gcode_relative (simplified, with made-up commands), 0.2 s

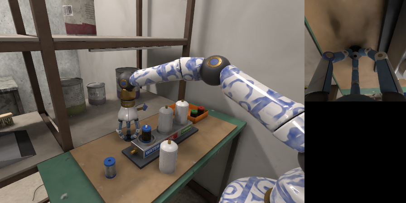R 654 65 32, -1 1 -100, -80 59 1, 20, tips 0 -17 146, 16 9 146, -16 9 146. Base. Camera 151 445 460, 64 -67 -38, -72 -70 3

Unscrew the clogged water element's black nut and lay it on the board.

G91 G1 X0.0 Y0.1 Z0.0 A0.0 B0.0 C0.5 S4.9
M100 (thumb) 0.0 -4.5 3.3
M100 (index) 5.1 3.0 3.8
M100 (middle) -5.0 2.8 3.3
